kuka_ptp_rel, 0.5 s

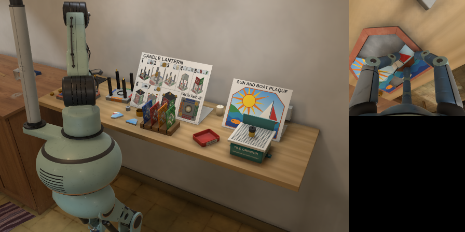R joints -40 42 94 -7 39 -146, 400 350 41, 0 0 -100, -98 -20 0, 38, tips 0 -25 147, 24 13 147, -24 14 147. Torso joints 285. Base. Camera -868 -815 848, 78 38 -51, 43 -90 -2

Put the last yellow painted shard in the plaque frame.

PTP_REL {A1 -0.02, A2 -0.15, A3 0.14, A4 0.00, A5 0.02, A6 0.01}
GRIP(54.2)
SET_thumb({thumb_x 0.0, thumb_y -19.9, thumb_z 2.6})
SET_index({index_x 19.7, index_y 11.6, index_z 4.7})
SET_middle({middle_x -18.9, middle_y 10.8, middle_z 4.7})
